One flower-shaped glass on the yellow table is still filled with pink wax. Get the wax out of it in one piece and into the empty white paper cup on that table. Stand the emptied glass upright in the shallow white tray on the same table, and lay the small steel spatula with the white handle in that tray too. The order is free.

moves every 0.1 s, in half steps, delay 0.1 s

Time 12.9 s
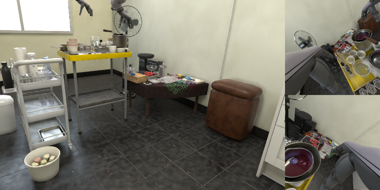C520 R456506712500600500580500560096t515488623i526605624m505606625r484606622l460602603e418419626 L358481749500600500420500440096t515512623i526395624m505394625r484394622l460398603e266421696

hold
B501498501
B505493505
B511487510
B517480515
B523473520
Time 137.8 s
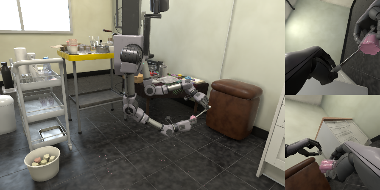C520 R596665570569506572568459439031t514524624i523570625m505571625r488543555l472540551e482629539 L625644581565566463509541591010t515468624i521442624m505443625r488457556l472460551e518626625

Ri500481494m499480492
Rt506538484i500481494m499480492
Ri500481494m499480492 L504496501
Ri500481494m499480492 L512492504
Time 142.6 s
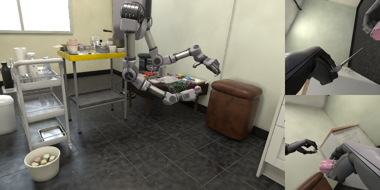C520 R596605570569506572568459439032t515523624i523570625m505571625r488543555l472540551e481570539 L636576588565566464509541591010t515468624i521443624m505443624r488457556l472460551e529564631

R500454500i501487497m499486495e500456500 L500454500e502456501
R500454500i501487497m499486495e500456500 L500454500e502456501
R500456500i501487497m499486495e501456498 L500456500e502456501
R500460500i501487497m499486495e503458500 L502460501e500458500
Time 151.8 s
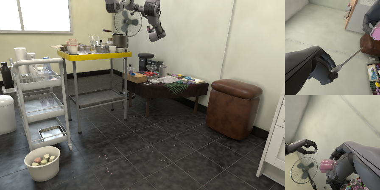C520 R516510706452506588579459546032t515523624i523570625m505571625r488543555l472540551e511474588 L511481749555566551416541536010t516468624i521443624m505443624r488457556l472460551e437468661

Ri501487497m499486495
Rt504527491i501487497m499486495
Ri501487497m499486495
Ri501487497m499486495
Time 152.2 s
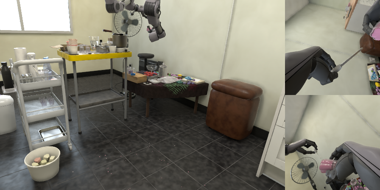C520 R516510706452506588579459546032t515523624i523570625m505571625r488543555l472540551e511474588 L511481749555566551416541536010t516468624i521443624m505443624r488457556l472460551e437468661

Ri501487497m499486495
Ri501487497m499486495 L497502498
Ri501487497m499486495 L488504493500502503500
R500498500500498503500i501487497m499486495 L471510482499506507500
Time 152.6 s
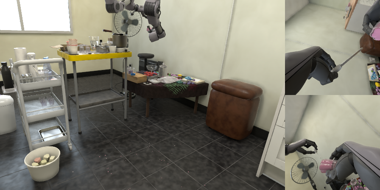C520 R516510706452506588579459546032t515523624i523570625m505571625r488543555l472540551e511474588 L511482749555566551416541536010t516468624i521443624m505443624r488457556l472460551e436469661

R497494500502492507500i501487497m499486495 L449518471499512512500
R494488501505486514500i501487497m499486495 L432526457497516513500
R492484501507480521500i501487497m499486495 L421528451498516516500
R490482500509476525500i501487497m499486495 L416532445498518519500
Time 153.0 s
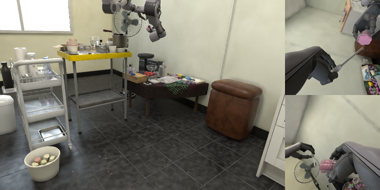C520 R515509706448502585578462549032t515523624i523570625m505571625r488543555l472540551e512474588 L502485743553570547416536542010t516468624i521443624m505443624r488457556l472460551e428470659

R490484500506474525500i501487497m499486495 L416532445500520520500
R490484500505472526500i501487497m499486495 L416532442498520522500
R491484498503470525500i501487497m499486495 L416532442497518523500
R492488497500470523500i501487497m499486495 L416532442497518523500
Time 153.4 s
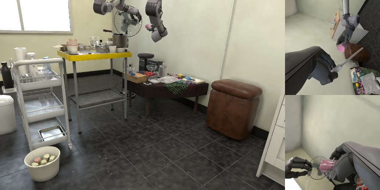C520 R512505706434487574574473562032t515524624i523570625m505571625r488543555l472540551e514475591 L484492731548578540418524553010t516468624i521443624m505443624r488457556l472460551e412472654

R492490497497470523500t504531489i500485496m499484494 L414534441497520523500
R492490497496472525500t504535487i500483495m499482493 L416534442497522523500
R494492495494472523500t505538484i500481494m499480491 L416534442496522522500
R495494496493472522500i500481494m499480491 L418534443496520522500
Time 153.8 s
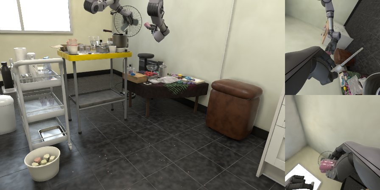C520 R510502704422474557561488578032t515524624i523570625m505571625r488543555l472540551e517475593 L464500717539587532424510565010t516468624i521443624m505443624r488457556l472460551e392468648

R495496496490470523500t505538484i500481495m499480492 L415536443497520523500
R497496498487472523500i500481495m499480492 L415536449497522523500
R499498494486472522500i500481495m499480492 L414536451496522522500
R499500494484472520500i500481494 L415538453494522521500
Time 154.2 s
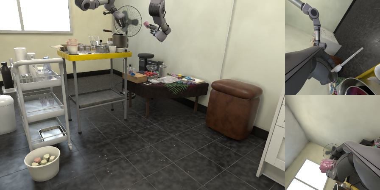C520 R509501703417465544547501588031t515524624i523570625m505571625r488543555l472540551e519474595 L448507706530592525433501574010t516468624i521443624m505443624r488457556l472460551e381464644

R501502496482472519500i500481494 L410540455494522521500
R500502497481474518500i500481494 L411542458494522521500
R501502496478474518500i500481494 L408544459492520519500
R501504496476476517500i500481494 L410546463492520517500
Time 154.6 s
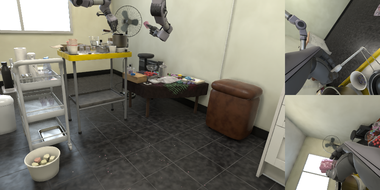C520 R509501701415457531525520595031t515524624i523570625m505571625r488543555l472540551e523474598 L427516696518597517447495585010t516468624i521443624m505443624r488457556l472460551e368456641

R502506497476476517500i500481494 L409548464492520517500
R504506498475476516500i500481494 L412546467493518515500
R507508498473478515500i500481494 L412548464492518514500
R505508497472480513500i500481494 L414548463490518510500
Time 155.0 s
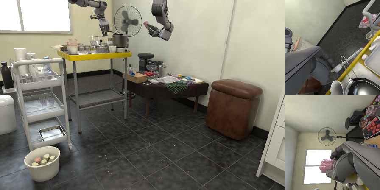C520 R509502700416452525507536593031t515524624i523570625m505571625r488543555l472540551e524474599 L410525689510599511458494591010t516468624i521443624m505443624r488457556l472460551e364453639

R505510497472480513500i500481494 L422544464490516510500
R508510496470480512500i500481494 L432538470491512508500
R510510497469482511500i500481494 L453526479493508505500
R510510497467484510500i500481494 L473516486496504502500
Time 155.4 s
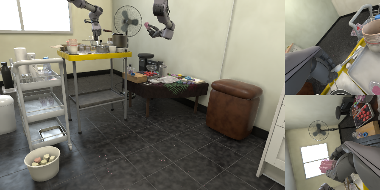C520 R511504699417449524488557581031t515524624i523570625m505571625r488543555l472540551e527473601 L392535681504600502470499595010t516468624i521443624m505443624r488457556l472460551e362452636

R508512499467484510500i500481494 L489506494499502502500
R510512497470486509500i500481494
R508510499474490507500i500481494
R507508498483492505500i500481494
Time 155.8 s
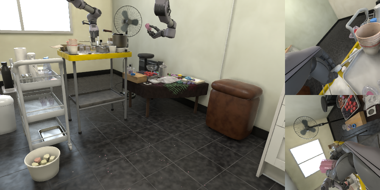C520 R513506699418449526477571567031t515524624i523570625m505571625r488543555l472540551e529473603 L389536680504600501471500596010t515468624i521443624m505443624r488457556l472460551e362452636

R503502500492496501500i500481494
R502500501497498500500i500481494
Ri500481494
Ri500481494
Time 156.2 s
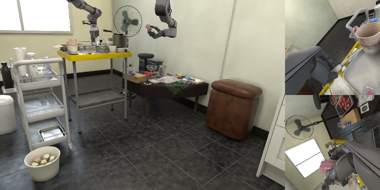C520 R514507699418449527473576559031t515524624i523570625m505571625r488543555l472540551e530473604 L390536680504600501471500596010t516468624i521443624m505443624r488457556l472460551e363452636

Ri500481494
Ri500481494
Rt504538484i500481494 L497502500
Ri500481494 L496512502
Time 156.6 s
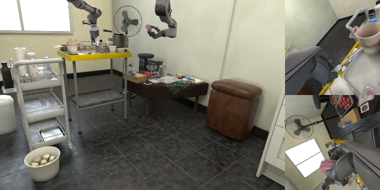C520 R514507699418449527473576560031t515524624i523570625m505571625r488543555l472540551e530472604 L390536680504600501471500596010t515468624i521443624m505443624r488457556l472460551e363452636

Ri500481494 L489526504
Ri500481494m499480491 L481544508
Ri500481494m499480491 L474556510
Ri500481494m499480491 L471562508
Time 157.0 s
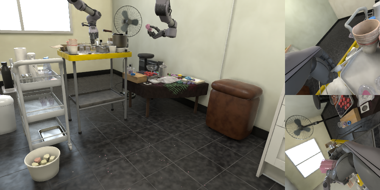C520 R514507699418449527473576560031t514524624i523570625m505571625r488543555l472540551e530473604 L386543681504600501471500596010t516468624i521443624m505443624r488457556l472460551e368457637

Rt506538484i500481494m499480491 L470560502
Ri500481494 L471552498500502503500
Ri500481494 L475544496
Ri500481494 L481536498
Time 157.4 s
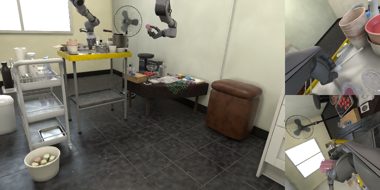C520 R514507699418449527473576560031t515524624i523570625m505571624r488543555l472540551e530473604 L380555681504600501472500596010t516468624i521443624m505443624r488457556l472460551e375461641

Ri500481494m499480492 L487528497
Ri500481494m499480492 L491520498
Ri500481494m499480492 L496514499
Ri500481494 L498508499
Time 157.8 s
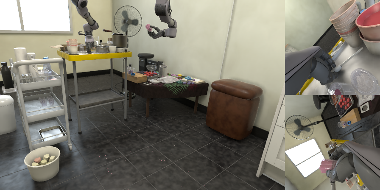C520 R514507699418449527473575560031t515524624i523570625m505571625r488543555l472540551e530473604 L378560681503600501472500596010t516468624i521443624m505443624r488457556l472460551e378463643

Ri500481494
Ri500481494 Lt504464482i499517492m500513494
Ri500481494
Ri500481494 L499500502
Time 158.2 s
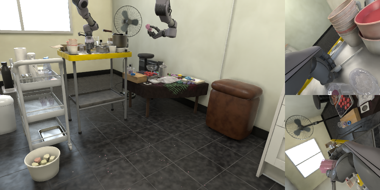C520 R514507699418449527473575560031t515524624i523570625m505571625r488543555l472540551e530473604 L378561680503600501472500596010t515468624i521443624m505443625r488457556l472460551e379463643

Ri500481494
Ri500481494
Ri500481494 L500500500t503477491i499511496m500508496
Ri500481494 Lt500496499i500502499m500502499
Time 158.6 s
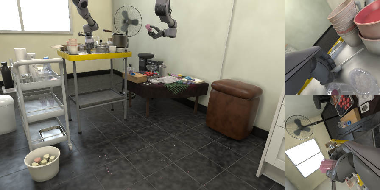C520 R514507699418449527473575560031t515524624i523570625m505571625r488543555l472540551e530473604 L378561681503600501472500596010t514468624i521443624m505443625r488457556l472460551e379463643

Ri500481494 Lt500501500i500499500m500499500
Ri500481494
Ri500481494 Li500499500m500499500
Ri500481494 Lt500500499i500499500m500499500
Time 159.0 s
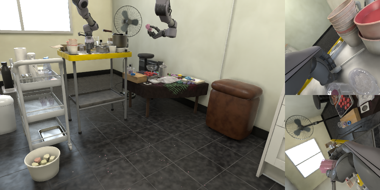C520 R514507699418449527473575560031t515524624i523570625m505571625r488543555l472540551e530473604 L378561681503600501472500596015t514471624i522441624m505441625r488457556l472460551e379463643

Ri500481494 Lt500503500i500496500m500496500
Ri500481494 Lt501504500i501493500m500492500r500502504l500501503
Ri500481494 Lt501503501i501494501m500494500r500503506l500501504
Ri500481494 Lt501500500r500503507l500501504
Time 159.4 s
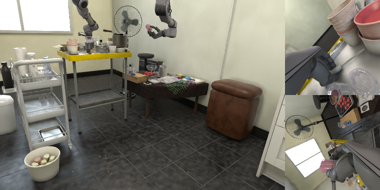C520 R514507699418449527473575560031t515524624i523570625m505571625r488543555l472540551e530473604 L378561681503600501472500596021t514473624i522437624m505437625r488457557l472460551e379463643

Ri500481494 L500496500t500499500r500501505l500501505
Ri500481494 L500490500r500500504l500501504
Ri500481494 L500480500l500501504
Ri500481494 L503468500
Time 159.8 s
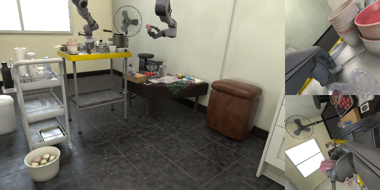C520 R514507699418449527473575560031t515524624i523570625m505571625r488543555l472540551e530473604 L378560681503600501472500596025t515473624i522433625m505434625r489460564l473462557e378463642

Ri500481494 L506460499r500500501
Ri500481494 L508454499
Rt506538484i500481494 L511456499
Ri500481494 L511468499
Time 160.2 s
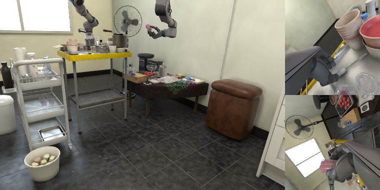C520 R514507699418449527473575560031t515524624i523570625m505571625r488543555l472540551e530472604 L379552680503600501472499596025t515473624i522433625m505434625r489460566l473462559e371459639

Ri500481494m499480492 L508482499
Ri500481494m499480492 L504492498
Ri500481494m499480492
Ri500481494m499480492
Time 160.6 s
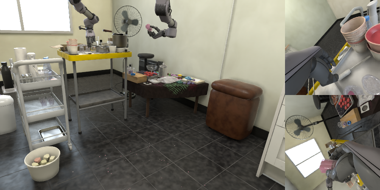C520 R514507699418449527473575560031t515524624i523570625m505571625r488543555l472540551e530473604 L381547680503600501472500596025t515473624i522433625m505434625r489460566l473462559e368456637

Ri500481494m499480492
Ri500481494m499480492
Ri500481494m499480492
Ri500481494m499480492 L504496501500498500500t500503500i500497500m500496500
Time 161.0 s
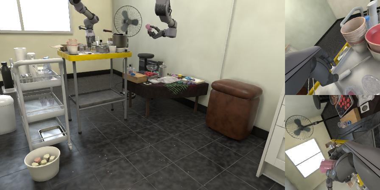C520 R514507699418449527473575560031t515524624i523570625m505571625r488543555l472540551e530473604 L380547680503600501472500596025t515473624i522433625m505434625r489460566l473462559e368456637

Ri500481494m499480492 L515490504498494499500t500506500i501494500m500494500
Ri500481494m499480492 L529480508497486500500
R500500500i500481494m499480492 L552466515494478501500
Ri500481494m499480492 L568456517492470501500
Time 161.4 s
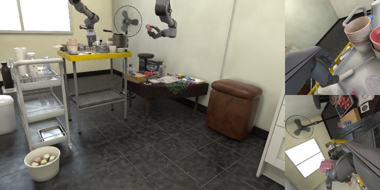C520 R514507699418449527473575560031t515524624i523570625m505571625r488543555l472540551e530473604 L383545681503600500467501594034t515478624i523429625m505429625r489460566l473462559e367456638

Ri500481494m499480492 L578452518489466501500
Ri500481494m499480492 L583452514487462500500
Rt505538484i500481494m499480492 L583456514486462499500
Ri500481494m499480492 L580458514484464500500
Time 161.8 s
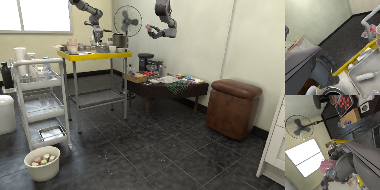C520 R514507699418449527473575560031t515524624i523570625m505571625r488543555l472540551e530473604 L399536684502600494446506584037t515479624i523427625m505428625r489460566l473462559e367456640

Ri500481494m499480492 L582458516483464502500
Ri500481494m499480492 L579462516483464502500
Ri500481494m499480492 L576464516482464501500
Ri500481494m499480492 L575466515482464501500
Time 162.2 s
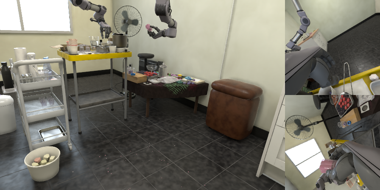C520 R514507699418449527473575560031t515524624i523570625m505571625r488543555l472540551e530473604 L416527686504599483426514566037t515479624i523427625m505428625r489460566l473462559e371458642

Ri500481494m499480492 L575468518483466502500
Ri500481494m499480492 L575468521480466502500
Ri500481494m499480492 L576468524480466502500
Ri500481494m499480492 L576470524482466501500
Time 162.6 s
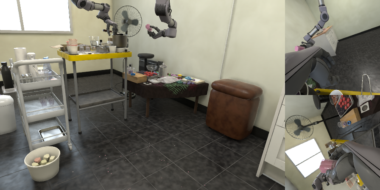C520 R514507699418449527473575560031t515524624i523570625m505571625r488543555l472540551e530473604 L433519690508595470411520540037t515479624i523427625m505428625r489460566l473462559e379463646

Ri500481494m499480492 L576470524480464500500
Ri500481494m499480492 L576470526479466501500
Ri500481494m499480492 L575470528479468501500
Rt504538484i500481494m499480492 L579470529480466500500
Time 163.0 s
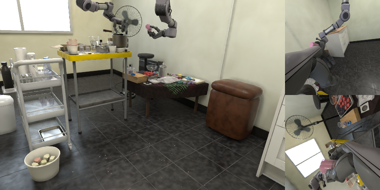C520 R514507699419449527473575560031t515524624i523570625m505571625r488543555l472540551e530473604 L450513695516590460404523514037t515479624i523427625m505428625r489460566l473462559e389467648

Ri500481494m499480492 L577470528480466500500
Ri500481494m499480492 L576470529479468501500
Ri500481494 L578468530477468500500
Ri500481494m499480491 L581466533478468498500
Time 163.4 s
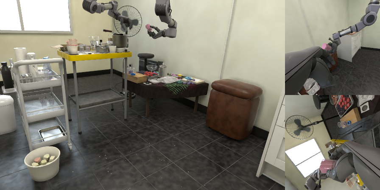C520 R514507699418449527473575560031t514524624i523570625m505571625r488543555l472540551e530473604 L464507700525584452403523491037t515479624i523427625m505428625r489460566l473462559e397470649

Rt506538484i500481494m499480491 L582466531478468498500
Ri500481494 L581466530477468500500
Ri500481494 L581464530477468500500
Ri500481494m499480492 L579466529478468498500
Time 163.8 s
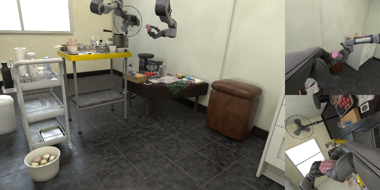C520 R514507699418449527473575560031t515524624i523570625m505571625r488543555l472540551e530473604 L484498707538574445409519462037t515479624i523427625m505428625r489460566l473462559e414473651

Ri500481494m499480492 L577470525480470497500
Ri500481494m499480492 L569480513483474499500
Ri500481494m499480492 L553500493490484500500
Ri500481494m499480492 L538518481
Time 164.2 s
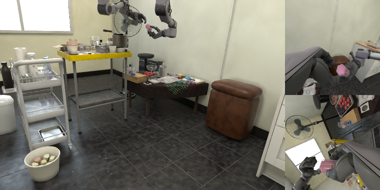C520 R514507699418449527473575560031t515524624i523570625m505571625r488543555l472540551e530473604 L498493711549567444418514444037t515479624i523427625m505428625r489460566l473462559e424473650

Ri500481494m499480492 L523524477500498500500
Ri500481494m499480492 L514516483
Ri500481494m499480492 L507508491
Ri500481494m499480492 L502504497
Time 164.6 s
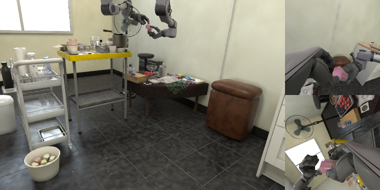C520 R514507699418449527473575560031t515524624i523570625m505571625r488543555l472540551e530473604 L504496707551566445420513441037t515479624i523427625m505428625r489460566l473462559e431474645

Ri500481494m499480492
Ri500481494m499480492
Ri500481494m499480492
Ri500481494m499480492
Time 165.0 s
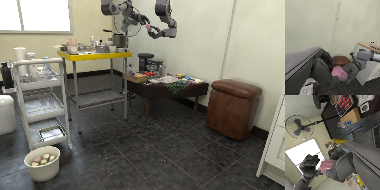C520 R514507699418449527473575560031t515524624i523570625m505571625r488543555l472540551e530473604 L504497707551566445420513441037t515479624i523427625m505428625r489460566l473462559e431474645

Ri500481494m499480492 L501502498
Ri500481494m499480492 L504508495497502500500
Ri500481494m499480492 L507512491496504499500
Ri500481494m499480492 L507510491
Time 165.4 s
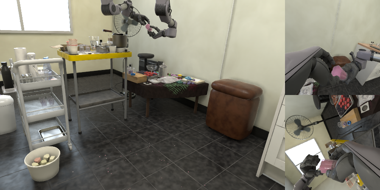C520 R514507699418449527473575560031t515524624i523570625m505571625r488543555l472540551e530473604 L504498706551566444420512442037t515479624i523427625m505428625r489460566l473462559e431474645

Ri500481494m499480492 L506508492
Ri500481494m499480492 L504506495
Ri500481494m499480492 L502504497
Ri500481494m499480492
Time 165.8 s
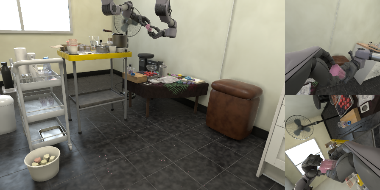C520 R514507699418449527473575560031t515524624i523570625m505571625r488543555l472540551e530473604 L506500705550565443419512443037t515479624i523427625m505428625r489460566l473462559e432474644

Ri500481495m499480492
Ri500481495m499480492
Ri500481494m499480492
Ri500481494 Lt500498500i500503500m500502500
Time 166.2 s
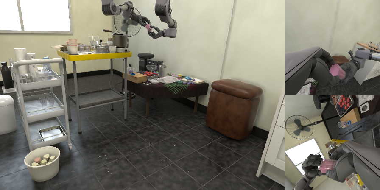C520 R514507699418449527473576560031t515524624i523570625m505571625r488543555l472540551e530473604 L506500705550565443419512443036t515479624i523427625m505428625r489460566l473462559e432474644

Ri500481494 Lt500494500i499506500m500506500
Ri500481494 Lt500491500i499510500m500509500
Ri500481494 Lt500490500i500501499m500510500
Ri500481494 Lt501495499i500504499m500501499r500500499
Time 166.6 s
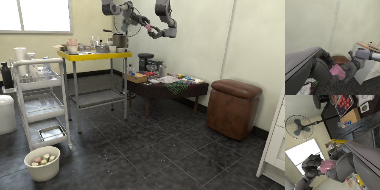C520 R514507699418449527473576560031t515524624i523570625m505571625r488543555l472540551e530473604 L506499705550565443419512443027t515474624i522431626m505434625r489460566l473462559e433474644

Ri500481494 Lr500500498l500500498
Ri500481494 Lt501492498i499507499m500504498
Ri500481494 Lt500494499r500500498
Ri500481494 Lt500494499
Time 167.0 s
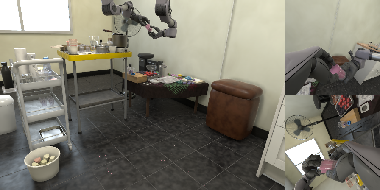C520 R514507699418449527473576560031t514524624i523570625m505571625r488543555l472540551e530473604 L506499705550565443419512443022t515471624i522434625m505434625r489460564l473462558e432474644

Ri500481494 Lt500495499m500504499l500499499
Ri500481494 L501502498t500494498i500504499m500505498r500500499
Ri500481494 Lt501492498
Ri500481494 Lt501491498i500505499m500506498r500499498l500500499
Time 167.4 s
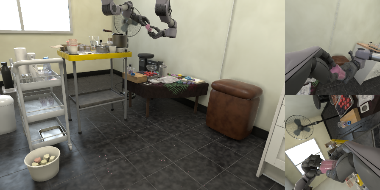C520 R514507698418449527473576560031t514524624i523570625m505571625r488543555l472540551e530473604 L506499705550565443419512443020t515470624i522436625m505434625r489460563l473462557e432474644

Ri500481494 Lt501490497
Ri500481494 Lt501489497i500506499m500507498l500500499
Ri500481494 Lt501490497i500505499m500506498
Rt507538484i500481494 L500500500t500498499i500499500m500501499r500501502l500500501
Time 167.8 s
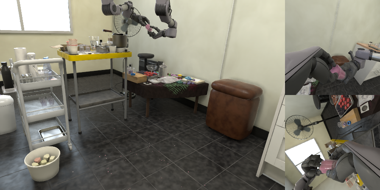C520 R514507698418449527473576560031t514524624i523570625m505571625r488543555l472540551e530473604 L506499705550565443419512443019t515469624i522436625m505434625r488459561l473462556e433474644

Ri500481494 L498498503t500508500i501492500m500493499r500501504l500501503
Ri500481494 L496494505t500513501i501488500m500490500r500501504l500501504
Ri500481494 L492492507t500514501i501488500m500489500r500500503
Rt505538484i500481494m499480492 L493490509i501494500m500494500
